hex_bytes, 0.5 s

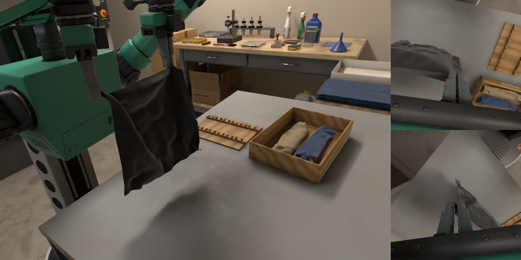R -208 156 473, 0 100 -1, -33 1 94, 8. L -82 155 668, 0 100 0, 57 0 82, 2. Base. Camera 514, -3 48 88, 100 6 0

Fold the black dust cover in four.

84C7D07FF7F8805848F40800800800800800800FE0800800800
